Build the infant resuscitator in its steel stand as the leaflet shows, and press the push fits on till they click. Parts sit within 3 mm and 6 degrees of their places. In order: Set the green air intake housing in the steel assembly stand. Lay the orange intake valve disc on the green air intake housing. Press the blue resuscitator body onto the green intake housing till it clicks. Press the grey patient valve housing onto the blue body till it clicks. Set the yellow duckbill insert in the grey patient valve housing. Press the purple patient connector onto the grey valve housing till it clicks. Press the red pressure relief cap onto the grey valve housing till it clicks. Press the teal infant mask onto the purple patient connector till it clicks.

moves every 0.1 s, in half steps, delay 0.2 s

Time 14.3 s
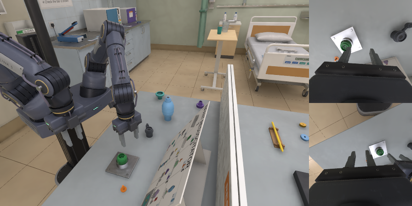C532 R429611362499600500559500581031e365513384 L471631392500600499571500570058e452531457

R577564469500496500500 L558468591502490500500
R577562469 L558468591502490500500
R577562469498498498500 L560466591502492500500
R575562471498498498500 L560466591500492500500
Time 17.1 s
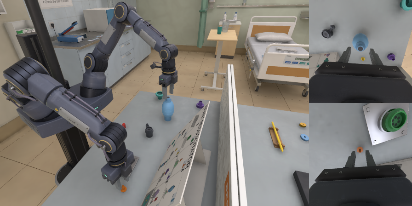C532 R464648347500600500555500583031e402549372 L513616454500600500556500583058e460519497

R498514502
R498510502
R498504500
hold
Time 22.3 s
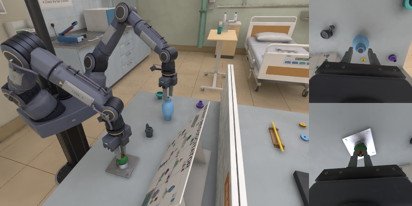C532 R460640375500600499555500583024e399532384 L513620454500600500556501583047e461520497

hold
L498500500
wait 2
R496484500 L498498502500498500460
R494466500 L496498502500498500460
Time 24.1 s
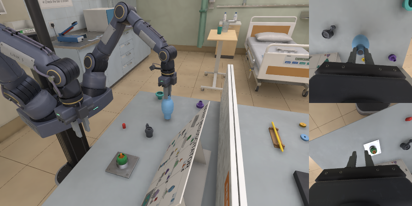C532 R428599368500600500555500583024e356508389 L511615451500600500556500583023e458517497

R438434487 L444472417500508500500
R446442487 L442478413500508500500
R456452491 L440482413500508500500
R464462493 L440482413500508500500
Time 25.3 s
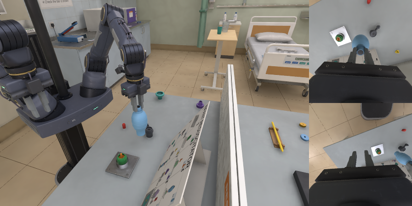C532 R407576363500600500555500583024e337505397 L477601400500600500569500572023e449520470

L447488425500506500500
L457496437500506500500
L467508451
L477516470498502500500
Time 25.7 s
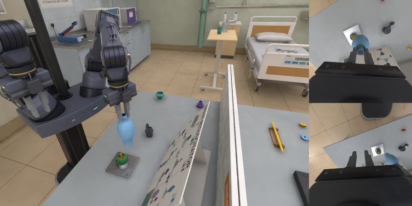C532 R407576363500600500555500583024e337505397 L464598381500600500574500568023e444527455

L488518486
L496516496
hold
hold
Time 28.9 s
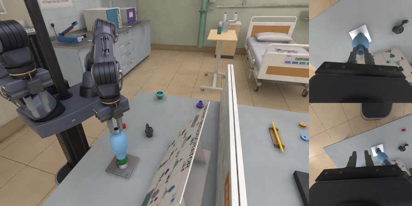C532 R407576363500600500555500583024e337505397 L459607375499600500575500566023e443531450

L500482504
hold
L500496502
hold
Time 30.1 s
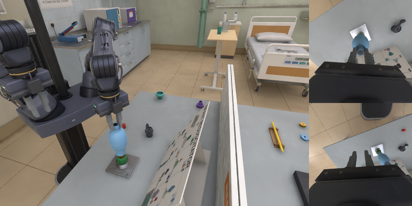C532 R407576363500600500555500583024e337505397 L459603375499600500575501566023e443530451

L500522504
L500522502
L500516502
L500508502
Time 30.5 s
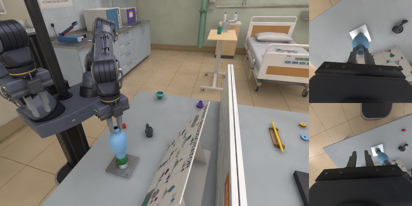C532 R407576363500600500555500583024e337505397 L459608375499600500575501566023e444531450

hold
hold
hold
L500508504
L500518504500500498500
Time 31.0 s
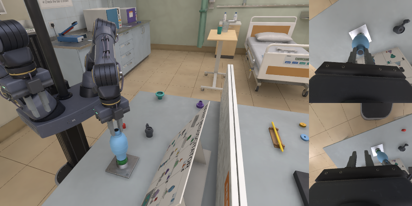C532 R407576363500600500555500583024e337505397 L459609375499600500575501566023e444531450

L500522504
L500528504
L500534504
L500538504
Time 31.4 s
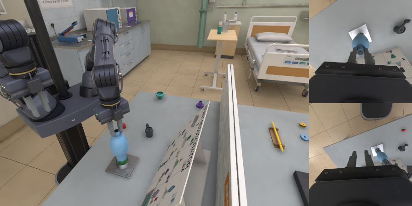C532 R407576364500600500555500583024e338504397 L459610375500600499575501566023e444531450

L500540506
L498538506
L498526506
L498516506
L500506506
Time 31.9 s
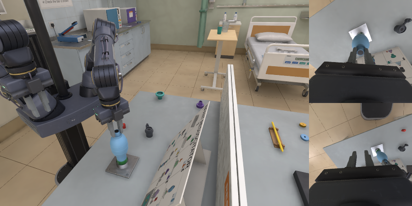C532 R407576364500600500555500583024e338504397 L459610375501600498575501566023e444532450

L498500506
L498498506
hold
hold
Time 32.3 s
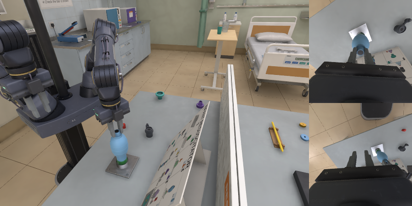C532 R407576363500600500555500583024e338505397 L460610375500600499575501566023e443531450

hold
R500500502500500500530 L498498504502500502518
hold
hold
R498498504 L500498504500500500500
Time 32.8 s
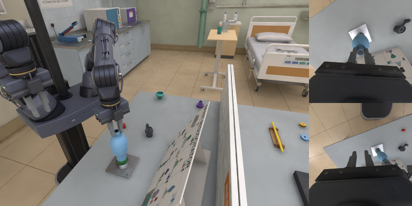C532 R407576363500600500555500583024e338505397 L459610375500600499575501566023e444531450

hold
hold
hold
hold
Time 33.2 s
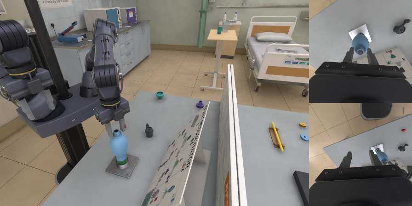C532 R407576363500600500555500583054e337505397 L459610375500600500575501566041e444531450

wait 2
R502500504 L498496504
R510506510 L498486504
R522514518500502500500 L502472504
R539528533500506500500 L514464512
R557540545500510500500 L530468525498498498500
R567548553500512500500 L553486541496496498500
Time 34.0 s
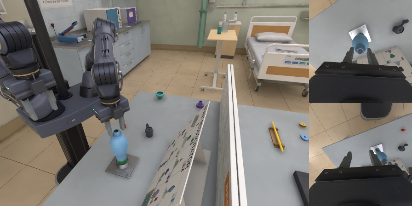C532 R409578365500600500556500583054e339505396 L459607376500600500575500566041e443531451

R573554557500512500500 L571504555496494498500
R575554557498514500500 L581520561496494496500
R575554555498514498500 L581528563496494496500
R573552555500514498500 L581532563496494496500
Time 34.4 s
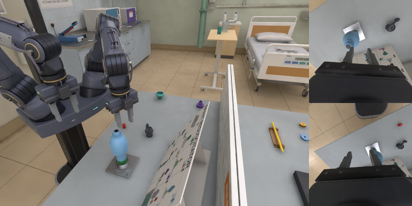C532 R425589376499600501563500578054e355506392 L472605384501600497573501569041e449526460

R571552555500514498500 L581534561496492496500
R573554557500516500500 L579536561496492496500
R573554555500516500500 L579536561496494494500
R573552555500516498500 L579534561496494494500
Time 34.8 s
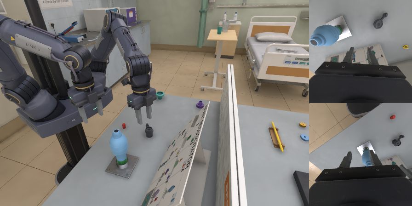C532 R441601387500600500571500570054e372510393 L489612397504600495569501572041e456526468

R571552553500516498500 L579534559496492494500
R569552553500514498500 L579534559496492496500
R571554553500514498500 L579534559498492496500
R573554555500514498500 L579534561498492494500e537526529
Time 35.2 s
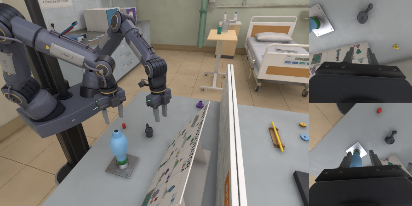C532 R457613399499600500579501561054e390517397 L507620410508599492565501576041e463528474

R573554555500514500500 L579534559496492494500
R571552553500514500500 L579534559496494494500
R567552551500512498500 L577534559496494494500
R559550543500510498500 L577534559496494494500
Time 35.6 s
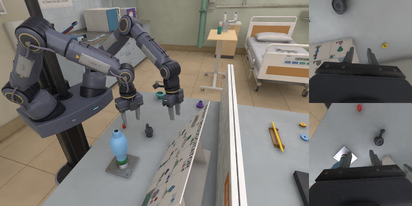C532 R473624411499600500585501553054e407529405 L524628423512599490561500579041e470534480

R549546535500510498500 L573534555498494496500
R536542527500508498500 L567534549498494496500
R520538516500504498500 L553534541498496496500
R508530508 L539536531498496496500
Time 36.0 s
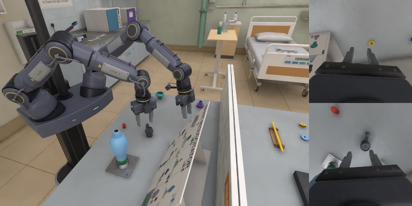C532 R485635419499600500589501546054e417540411 L541635435515598489558500582041e477542485

R500518502 L522534516
R498506498 L508526506
L500516502
L498508500
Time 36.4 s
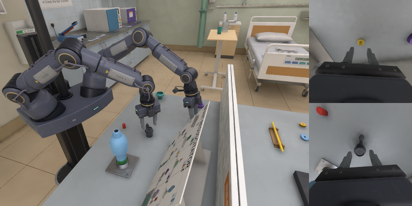C532 R487641421500600500589500545054e419543412 L548643440517598488556500583041e481548486

hold
hold
hold
hold
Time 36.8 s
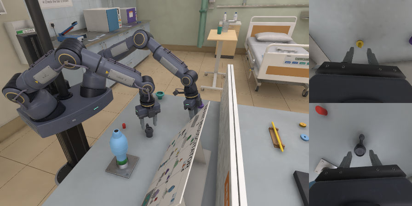C532 R487641421500600500589500545054e419543412 L549645440518598488556500583041e481549486

hold
R496498498 L494496498
R494498496 L494496496
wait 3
R498508500500502500500
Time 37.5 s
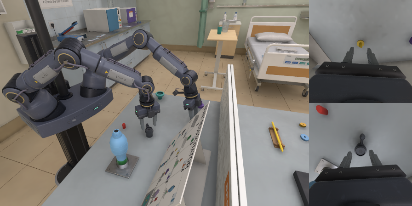C532 R487641420500600500589500545054e419543412 L548645440518598488556500583041e481549486

R498518500
R496522500
R496518498
R496512498
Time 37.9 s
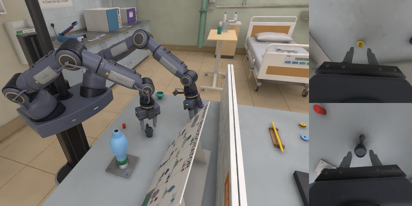C532 R487644420500600500590500544054e420545412 L548645440517598488556500583041e481549486

R498508500
hold
hold
hold
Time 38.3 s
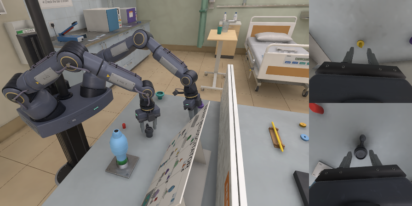C532 R487646420500600500590500544054e420546412 L548645440518598488556500583041e481549486

R498484500
R498472500
R498470500
R496478500
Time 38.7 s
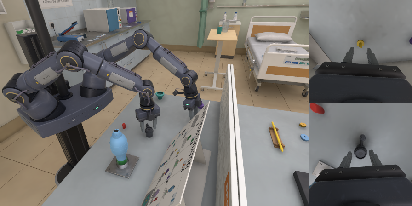C532 R487644420500600500590500544054e420544412 L548645440517598488556500583041e481549486

R496486498
hold
hold
hold
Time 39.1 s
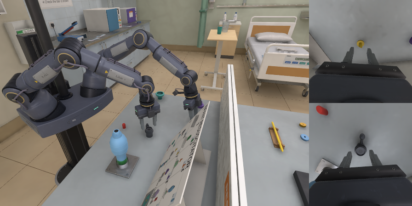C532 R487641420500600500590500544054e419543412 L548645440518598488556500583041e481549486

R498508500
R498518500
R498522500
R498520500
R496514500
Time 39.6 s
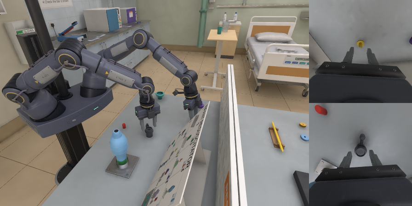C532 R487643420500600500590500544054e420545412 L548645440518598488556500583041e481549486

R496508498
hold
R498500500
hold
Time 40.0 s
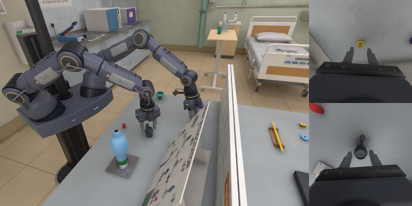C532 R487646420500600500590500544054e420546412 L548645440518598488556500583041e481549486

hold
R498484500
R498470500
R498470500
R496478500
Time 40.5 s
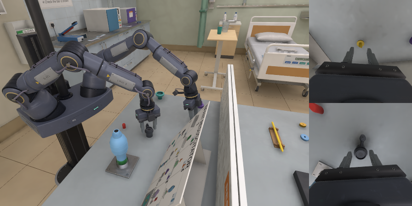C532 R487644420500600500590500544054e420544412 L548645440517598488556500583041e481549486

R496486500
hold
hold
hold
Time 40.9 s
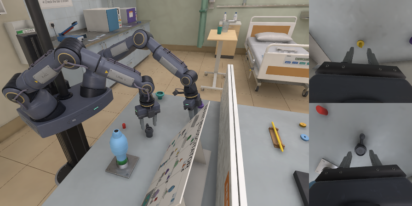C532 R487641420500600500590500544054e419543412 L548645440518598488556500583041e481549486

R498508498
R498518498502498500500
R498522500
R498520500
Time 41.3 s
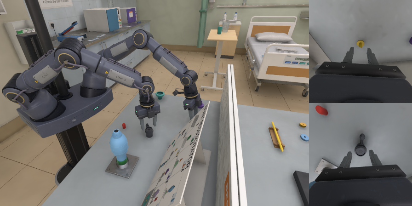C532 R487643420500600500590500544054e419544412 L548645440518598488556500583041e481549486

R496514500
R496508500
R498502500
R498500500
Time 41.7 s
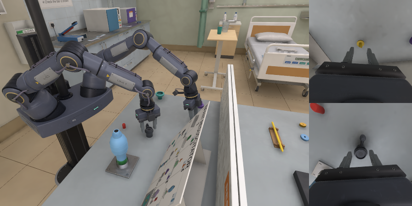C532 R487646420500600501589500545054e420546412 L548645440518598488556500583041e481549486

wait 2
R498498500500500500460
R498498500500500500460
R498498500500500500460
hold
R496498500500500500460
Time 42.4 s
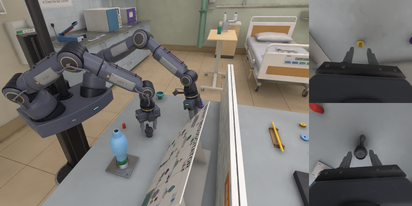C532 R487646420500600501589500545053e421546412 L548645440518598488556500583041e481549486

R496498500500500500465
hold
hold
R498490500500498500500
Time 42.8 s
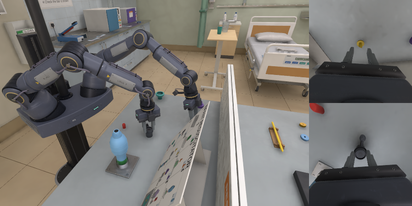C532 R487646420499600501589500545035e420546412 L548645440518598488556500583041e481549486

R498476498500494500500
R498460498500484498500
R496452498500472500500
R494448498500464500500
R492450494500462500500e486484480
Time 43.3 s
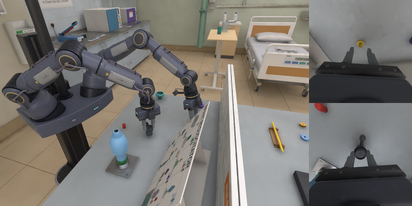C532 R487641420500600500585500552035e418542411 L548645440517598488556500583041e481549486

R492450492500462500500
R492456490500462500500
R492456490500462500500
R490458488500462500500
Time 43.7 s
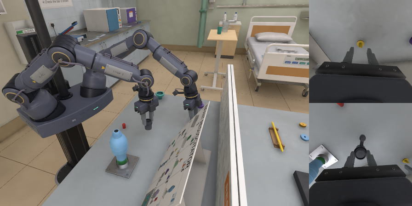C532 R486630419500600500568500574035e415538407 L548645440517598488556500583041e481549486

R488460486500462500500
R486464486500462500500
R486464484500462502500
R488464482500462500500
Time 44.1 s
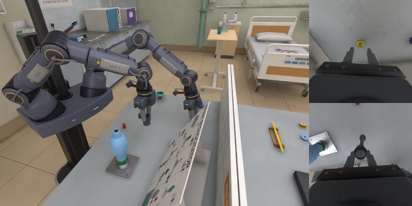C532 R484622416500600500544500590035e411535404 L548645440518598488556500583041e481549486

R486468482500464500500
R484470480500462500500
R484470480500462500500
R484470478500462500500
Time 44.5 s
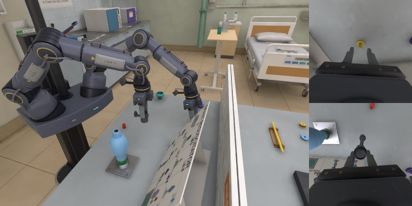C532 R482615412499600500518500598035e408532400 L548645440518598488556500583041e481549486

R482474478500462500500
R482474476500462500500
R482476476500462500500
R482476474500462500500
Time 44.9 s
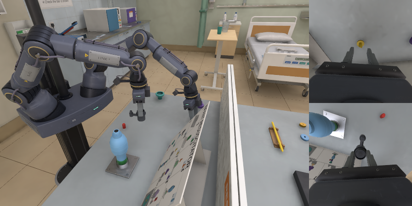C532 R479609408499600500489500599035e404529396 L548645440517598488556500583041e481549486

R482478474500462500500
R481478472500462500500
R481480472500462500500
R479482470500462500500
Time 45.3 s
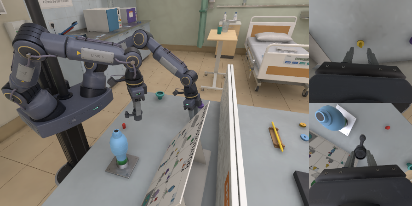C532 R476605403499600500465500594035e401528393 L548645440517598488556500583041e481549486

R479482470500462500500
R479482470500462500500
R479482470500462500500
R479480470500462500500
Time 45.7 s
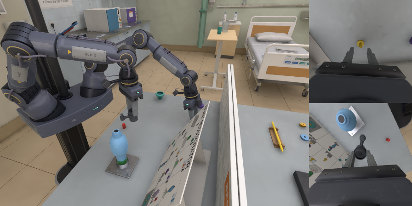C532 R472601396499600500437500578035e395526387 L548645440518598488556500583041e481549486

R479482470500462500500
R479482470500462500500
R477480466500462500500
R477480466500462500500e480504476
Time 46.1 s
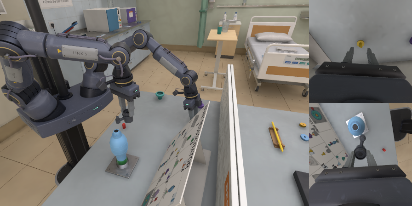C532 R469598390500600499420500560035e391525384 L548645440518598488556500583041e481549486

R477482464500462500500
R475484462500462500500
R475488462500464500500
R477500466500468500500
